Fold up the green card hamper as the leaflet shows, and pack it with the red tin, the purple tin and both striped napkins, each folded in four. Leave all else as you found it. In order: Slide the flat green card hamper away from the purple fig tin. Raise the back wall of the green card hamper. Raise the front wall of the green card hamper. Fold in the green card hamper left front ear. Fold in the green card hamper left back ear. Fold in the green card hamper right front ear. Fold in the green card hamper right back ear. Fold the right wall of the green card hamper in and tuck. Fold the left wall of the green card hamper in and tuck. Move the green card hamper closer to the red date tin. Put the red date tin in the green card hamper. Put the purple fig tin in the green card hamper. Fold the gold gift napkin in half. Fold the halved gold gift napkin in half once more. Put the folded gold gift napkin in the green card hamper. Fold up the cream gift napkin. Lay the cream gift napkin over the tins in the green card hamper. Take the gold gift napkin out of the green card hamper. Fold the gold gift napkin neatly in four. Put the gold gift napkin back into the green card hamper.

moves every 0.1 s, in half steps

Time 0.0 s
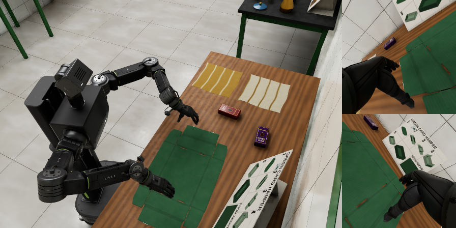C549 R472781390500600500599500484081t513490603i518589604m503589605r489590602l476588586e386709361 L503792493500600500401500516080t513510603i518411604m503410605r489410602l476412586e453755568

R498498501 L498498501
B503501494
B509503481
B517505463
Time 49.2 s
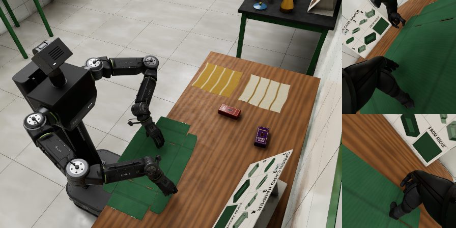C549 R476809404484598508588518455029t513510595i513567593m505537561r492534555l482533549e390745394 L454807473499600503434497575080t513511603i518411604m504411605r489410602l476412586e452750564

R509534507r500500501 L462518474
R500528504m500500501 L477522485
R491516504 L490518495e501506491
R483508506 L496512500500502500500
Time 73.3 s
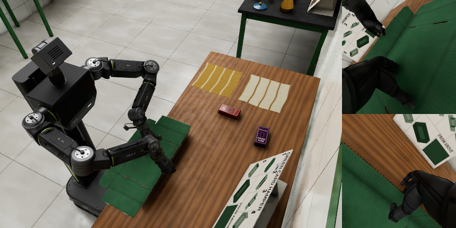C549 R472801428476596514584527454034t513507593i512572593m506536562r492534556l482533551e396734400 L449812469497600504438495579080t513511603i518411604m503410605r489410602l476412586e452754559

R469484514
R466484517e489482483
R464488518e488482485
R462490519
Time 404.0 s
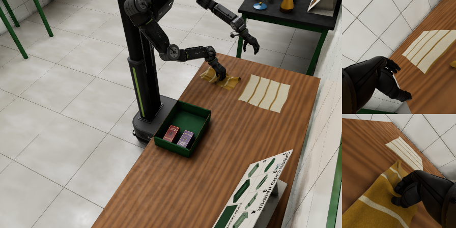C549 R560813604500600500583500445015t512525605i517552605m503552606r489554602l477553592e480740579 L609783629511599492421514560062t512498605i518423605m503423605r489423602l477424591e539730705

Rt500506500i500494500m500494500r500496500l500495500
Rt500506500i500494500m500494500r500496500l500495500
Rt500506500i500494500m500494500r500496500l500495500
Rt500507499i500493499m500494499r500496500l500495500
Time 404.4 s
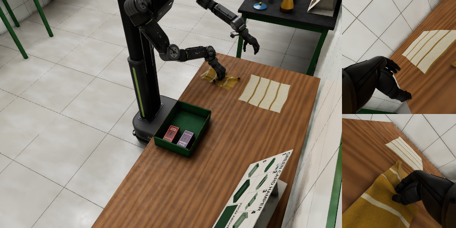C549 R560813604500600500583500445004t512530605i517547606m503545606r489549602l477547592e480740579 L609783629511599492421514560062t512498605i518423605m503423605r489423602l477424591e539730705

Rt500508499i500492498m500493499r500496500l500495500
Rt500504499i500492498r500496500l500495500
Rt500509497i500495498m501497498r500491500l500496500
Rt501515495i499492497m501496497
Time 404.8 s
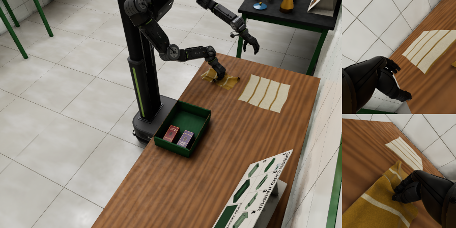C549 R560813604500600500583500445000t513530606i518543606m503541606r489543602l477541592e480740579 L609783629511599492421514560062t512498605i518423605m503423605r489423602l477424591e539730705

Rt501518494i499492497m501496497
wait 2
Rm500495498
R497498499
R497490499499500498500
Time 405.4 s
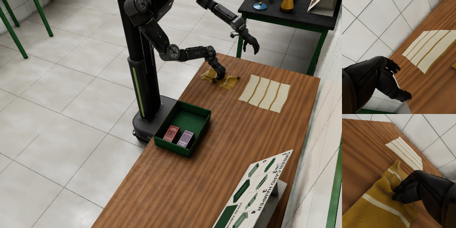C549 R560812604500600500583500445000t513530606i518542605m503542606r489538602l477540592e480740579 L609783629511599492421514560062t512498605i518423605m503423605r489423602l477424591e539730705

R496476500499500496500e501496485
R496460500498500494500
R496446500495500493500
R496438500495500493500
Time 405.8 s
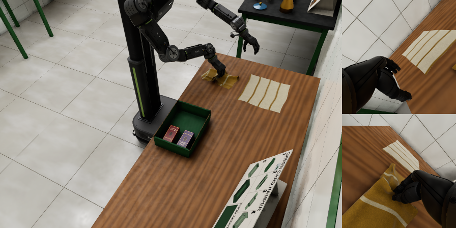C549 R560806604503600498583497445000t513530606i518542605m503541606r489538602l477540592e479740576 L609783629511599492421514560062t512498605i518423605m503423605r489423602l477424591e539730705

R496434500495500491500
R495434498495498491500
R494432496494498490500
R493432494493498488500
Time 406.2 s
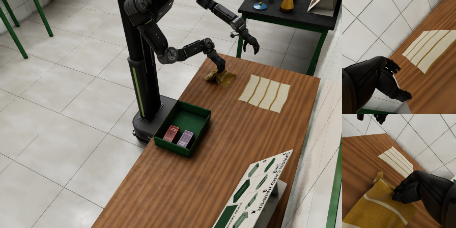C549 R559796604508600495583491446000t513530606i518542605m503541606r489538602l477540592e478740572 L609783629511599492421514560062t512498605i518423605m503423605r489423602l477424591e539730705

R493434492492496486500e495494470
R492438490491496487500e497492469
R493440488491496487500e496492472
R494446490491496488500e488500485
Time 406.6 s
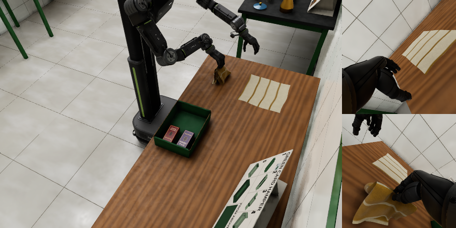C549 R559786602515598491584482448000t513530606i518542605m503542606r489538602l477540592e476739567 L609783629511599492421514560062t512498605i518423605m503423605r489423602l477424591e539730705

R495452491494498490500e477512500
R493460494495498491500e473518508 L497498499
R493468494495498493500e476516511
R496480495e484510508
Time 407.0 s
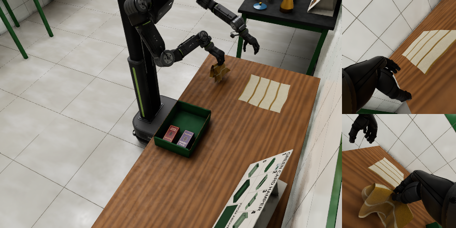C549 R558780601520597488583477450000t513530606i518542605m503542606r489538602l477540592e473741567 L609783629511599492421514560062t512498605i518423605m503423605r489423602l477424591e539730705

R497490497
R497496499499500498500
R497498499
hold
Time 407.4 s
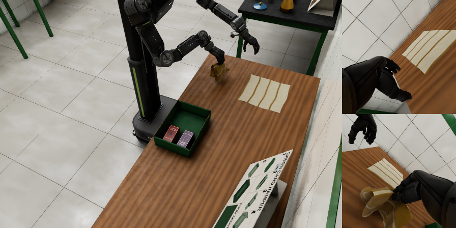C549 R559779601520597487583476450000t513530606i518542605m503542606r489538602l477540592e471741568 L609783629511599492421514560062t512498605i518423605m503423605r489423602l477424591e539730704

hold
hold
hold
hold
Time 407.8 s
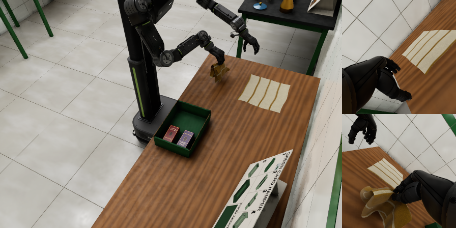C549 R558779601521597487583476450000t513530606i518542605m503542606r489538602l477540592e471741568 L609783629511599492421514560062t512498605i518423605m503423605r489423602l477424591e539730704

hold
hold
hold
hold
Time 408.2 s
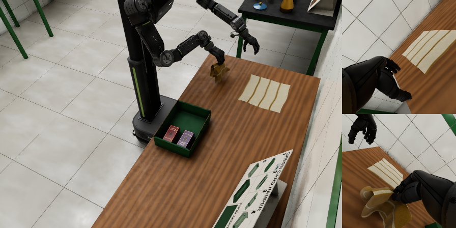C549 R558779601520597487583476450000t513530606i518542605m503542606r489538602l477540592e471741568 L609783629511599492421514560062t512498605i518423605m503423605r489423602l477424591e539730704

hold
hold
hold
hold
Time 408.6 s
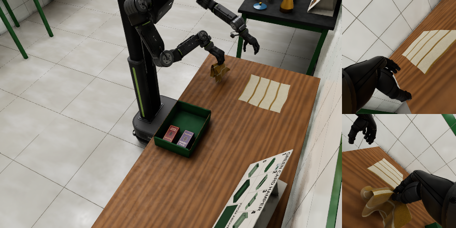C549 R558779601520597487583476450000t513530606i518542605m503542606r489538602l477540592e471741568 L609783629511599492421514560062t512498605i518423605m503423605r489423602l477424591e539730704

hold
hold
hold
hold
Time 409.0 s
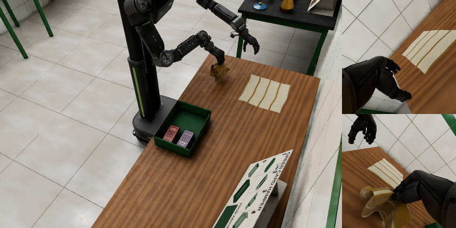C549 R558779601520597487583476450000t513530606i518542605m503542606r489538602l477540592e471741568 L609783629511599492421514560062t512498605i518423605m503423605r489423602l477424591e539730704

hold
hold
R490496491499500498500
R479492480
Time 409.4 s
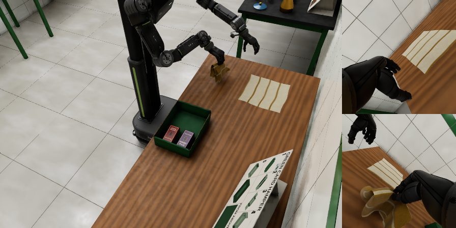C549 R558779600521597487583476450000t513530606i518542605m503542606r489538602l477540592e471741568 L609783629511599492421514560062t512498605i518423605m503423605r489423602l477424591e539730704

R467486465e461508476
R456484453499500498500e443512475
R451480444499500496500e428518480
R447480439e417518485
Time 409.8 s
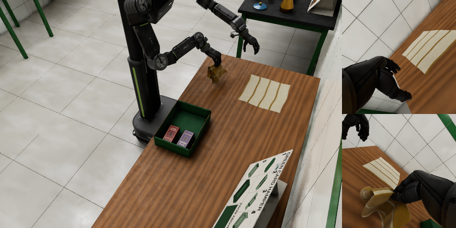C549 R552776593522597487583475450000t513530606i518542605m503542606r489538602l477540592e463743564 L609783629511599492421514560062t512498605i518423605m503423605r489423602l477424591e539730705

R443480436497500497500e411518491
R443478434497500497500e407516497
R443478434496500495500e406514502
R443478434e414504493
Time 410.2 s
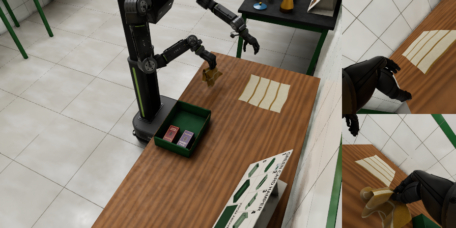C549 R543773583524596486583473451000t513530606i518542605m503541606r489538602l477540592e449746563 L609783629511599492421514560062t512498605i518423605m503423605r489423602l477424591e539730704

R442480432496502495500e424494476
R443478434e433482459
R441478435497500497500
R441478437
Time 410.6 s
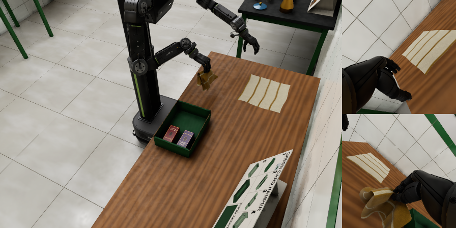C549 R534770572526596485582470451000t513530606i518542605m503541606r489538602l477540592e437744558 L609783629511599492421514560062t512498605i518423605m503423605r489423602l477424591e539730704

R438482438497498499500
R437484441500496500500
R434488444501492502500
R432490447501488504500
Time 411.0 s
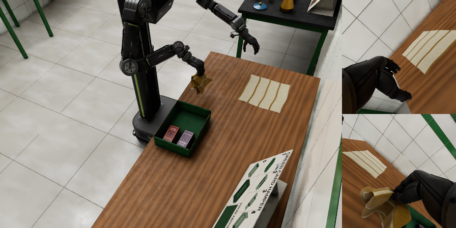C549 R524767563526596486583471453000t513530606i518542605m503541606r489538602l477540592e426737549 L609783629511599492421514560062t512498605i518423605m503423605r489423602l477424591e539730704

R431490447502488506500e434420429
R429490448502486506500e437408430
R429492448502486506500e439398431
R429492448502486506500e443390436
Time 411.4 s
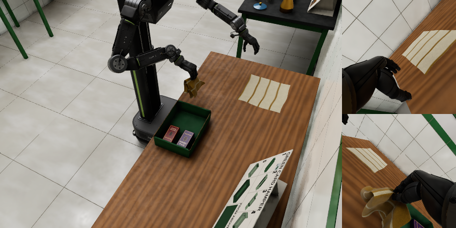C549 R513766554524596489588473460000t513530606i518542605m503541606r489538602l477540592e415723538 L609783629511599492421514560062t512498605i518423605m503423605r489423602l477424591e539730704

R429492448502488506500e451382440
R429492448502488506500
R429492450502486506500
R431492449502486506500
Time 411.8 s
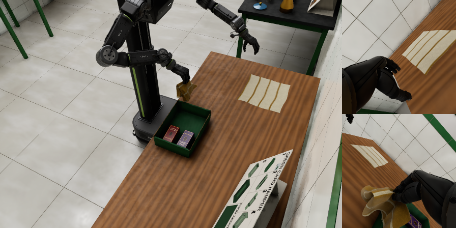C549 R502765546522597492591476466000t513530606i518542605m503541606r489538602l477540592e407703529 L609783629511599492421514560062t512498605i518423605m503423605r489423602l477424591e539730704

R432494447500488506500
R433498449500490504500
R437504447501492504500
R439510446
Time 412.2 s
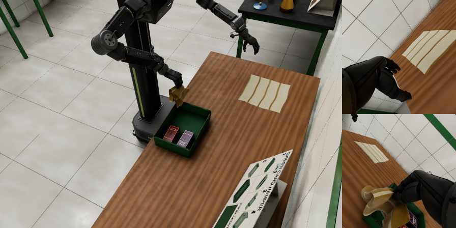C549 R492765537521598493593478471000t513530606i518542605m503541606r489538602l477540592e412678521 L609783629511599492421514560062t512498605i518423605m503423605r489423602l477424591e539730704

R441516441
R444522438
R457532437502504506500
R473544440501508508500
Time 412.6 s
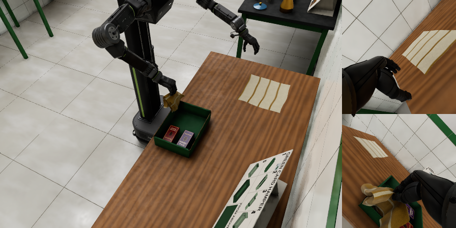C549 R484769528519598494593480470000t513530606i518542605m503541606r489538602l477540592e416668519 L609783629511599492421514560062t512498605i518423605m503423605r489423602l477424591e539730704

R499552447502512512500
R521558453503514514500
R537556458503516514500
R545550466504514511500
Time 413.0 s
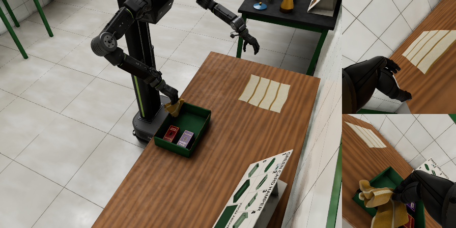C549 R486779519511599495592487463000t513530606i518542605m503541606r489538602l477540592e410681521 L609783629511599492421514560062t512498605i518423605m503423605r489423602l477424591e539730704

R537534479
R526518494
hold
hold
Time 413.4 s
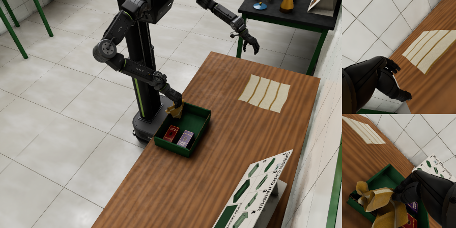C549 R491782517509599496591490460000t513530606i518542605m503541606r489538602l477540592e408693525 L609783629511599492421514560062t512498605i518423605m503423605r489423602l477424591e539730704

hold
hold
hold
hold
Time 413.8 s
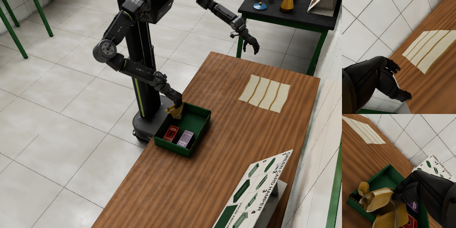C549 R491782517510599496591490460000t513530606i518542605m503541606r489538602l477540592e408693525 L609783629511599492421514560062t512498605i518423605m503423605r489423602l477424591e539730704

hold
hold
hold
hold
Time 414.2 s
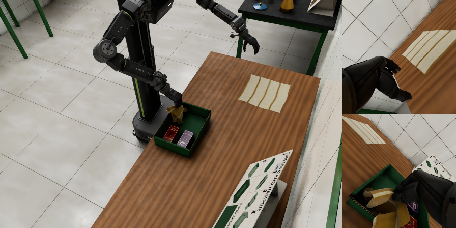C549 R491782517510599496591490460000t513530606i518542605m503541606r489538602l477540592e408693525 L609783629511599492421514560062t512498605i518423605m503423605r489423602l477424591e539730704

hold
hold
hold
hold
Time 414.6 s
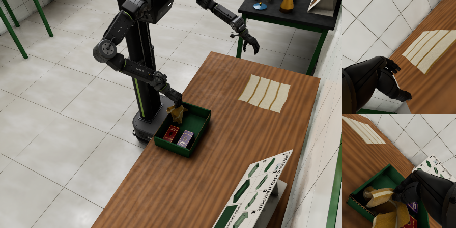C549 R491782517510599496591489460000t513530606i518542605m503541606r489538602l477540592e408693525 L609783629511599492421514560062t512498605i518423605m503423605r489423602l477424591e539730704

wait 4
R505502496501502502500
R513508491501504502500
R522516485501506504500
R530520482503506503500
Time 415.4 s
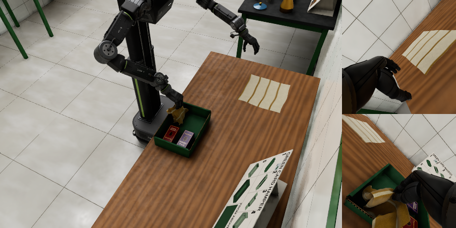C549 R492784516508600496591491459000t513530606i518542605m503541606r489538602l477540592e408696525 L609783629511599492421514560062t512498605i518423605m503423605r489423602l477424591e539730704

R533524479502506506500
R534526478502504506500
R535528480502504506500
R535528480502504506500
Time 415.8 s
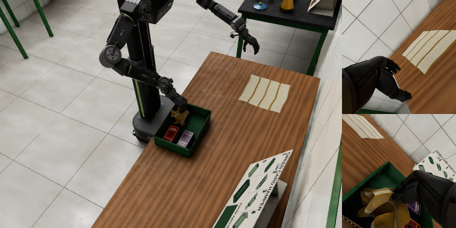C549 R498788512505600497590494456000t513530606i518542605m503541606r489538602l477540592e413702526 L609783629511599492421514560062t512498605i518423605m503423605r489423602l477424591e539730704

R533530481502504506500
R533532481503502507500
R534534483503502507500
R533534485503500507500
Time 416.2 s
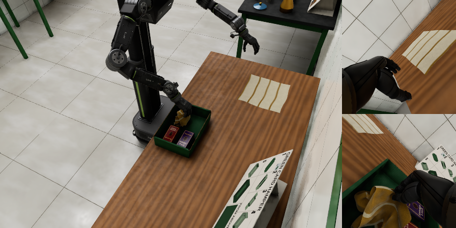C549 R503794509501600499589499455000t513530606i518542605m503541606r489538602l477540592e419709526 L609783629511599492421514560062t512498605i518423605m503423605r489423602l477424591e539730704

R531534486502500506500
R529536487502500506500
R527538487502500506500
R528538489502500506500
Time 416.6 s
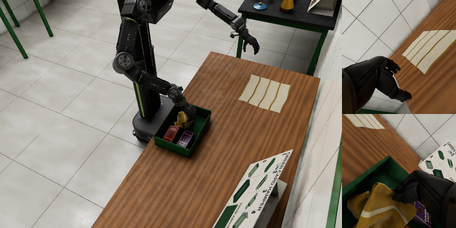C549 R508800507498600501589502455000t513530606i518542605m503541606r489538602l477540592e426714527 L609783629511599492421514560062t512498605i518423605m503423605r489423602l477424591e539730704

R526538490
R524538491501500502500
R521534492501500502500
R517528494
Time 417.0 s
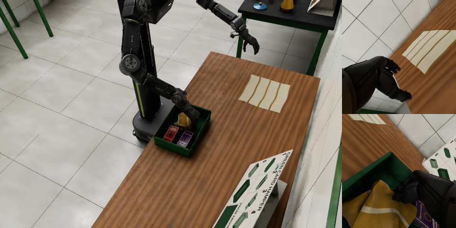C549 R512806505496600502589505455000t513530606i518542605m503541606r489538602l477540592e433718529 L609783629511599492421514560062t512498605i518423605m503423605r489423602l477424591e539730705

R509518496
hold
R501502502
hold
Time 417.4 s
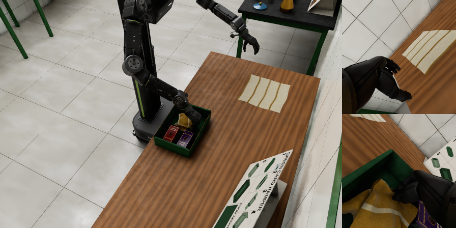C549 R513808504496600502589505455000t513530606i518542605m503541606r489538602l477540592e435720530 L609783629511599492421514560062t512498605i518423605m503423605r489423602l477424591e539730705

hold
hold
hold
R499500503
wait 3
R497486503500498500500
R494472507500496500500
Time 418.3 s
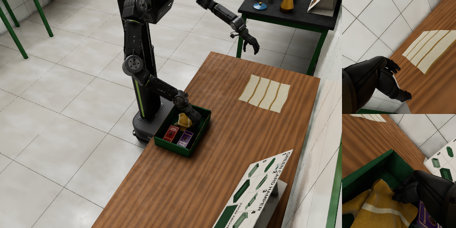C549 R513808504496600502589505455000t513530606i518542605m503541606r489538602l477540592e435720530 L609783629511599492421514560062t512498605i518423605m503423605r489423602l477424591e539730705

R490454508499492498500e479462478
R489442511499486498500e473454474
R487434511499478496500e471444470
R486432514499472498500
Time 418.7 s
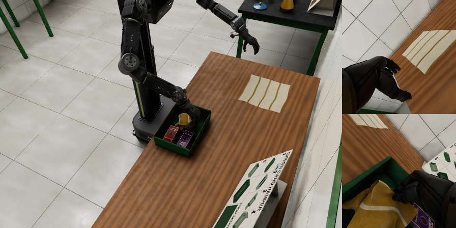C549 R512801505496600501592504461000t513530606i518542605m503541606r489538602l477540592e431714526 L609783629511599492421514560062t512498605i518423605m503423605r489423602l477424591e539730705

R483438513501464497500
R484448515501458497500
R485454512501454497500
R485456512501454497500
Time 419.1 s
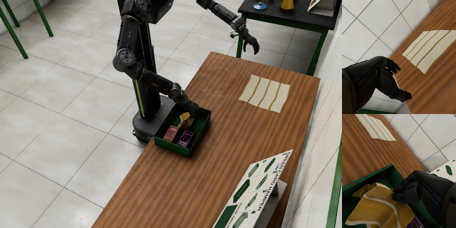C549 R510792507497600500598503481000t513530606i518542605m503541606r489538602l477540592e428704522 L609783629511599492421514560062t512498605i518423605m503423605r489423602l477424591e539730705

R487456511501454497500
R487456511501454497500
R487456511499454498500
R488456513500452496500
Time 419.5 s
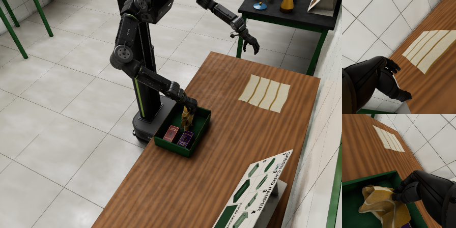C549 R508785508498600500600502506000t513531606i518542605m503541606r489538602l477540592e426699520 L609783629511599492421514560062t512498605i518423605m503423605r489423602l477424591e539730705

R488460513500452496500
R490462512501452497500
R494470513501454497500
R496476512501454497500
